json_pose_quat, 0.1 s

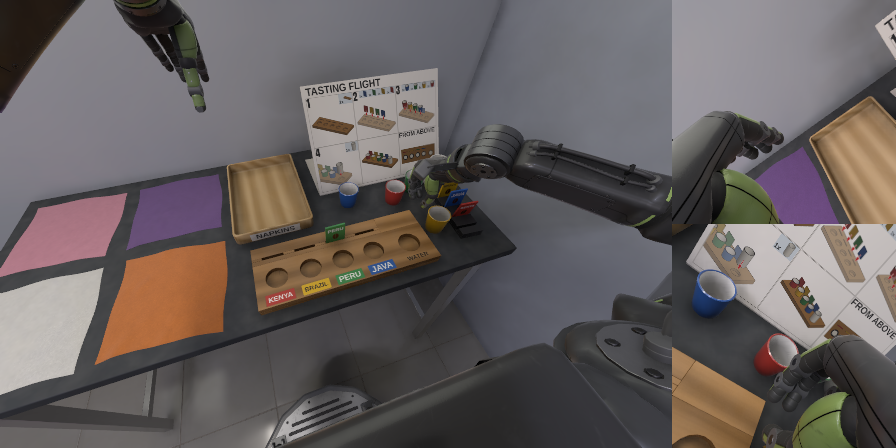R 448 -349 126, 0 0 -100, 100 -4 0, 17, tips 15 31 124, 24 63 126, 6 63 125, -10 40 66, -21 40 59. L 588 51 372, 0 0 -100, -100 0 0, 96, tips 15 12 123, 21 -106 124, 4 -106 125, -13 -107 122, -28 -104 102. Base. Head -18 50. Camera 96 -26 552, 61 -20 -77, -31 -95 0
{"right": {"position": [0.448, -0.349, 0.126], "rotation": [0.003, 0.722, 0.692, -0.001], "gripper": 0.017, "thumb": [0.015, 0.031, 0.124], "index": [0.024, 0.063, 0.126], "middle": [0.006, 0.063, 0.125], "ring": [-0.010, 0.040, 0.066], "little": [-0.021, 0.040, 0.059]}, "left": {"position": [0.588, 0.051, 0.372], "rotation": [0.000, -0.707, 0.707, 0.001], "gripper": 0.096, "thumb": [0.015, 0.012, 0.123], "index": [0.021, -0.106, 0.124], "middle": [0.004, -0.106, 0.125], "ring": [-0.013, -0.107, 0.122], "little": [-0.028, -0.104, 0.102]}, "base": [0.000, 0.000, 0.000], "head": [-0.314, 0.871]}

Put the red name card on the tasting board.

{"right": {"position": [0.444, -0.390, 0.127], "rotation": [0.002, 0.725, 0.689, 0.000], "index": [0.024, 0.063, 0.125], "middle": [0.006, 0.064, 0.125], "ring": [-0.010, 0.040, 0.065]}}
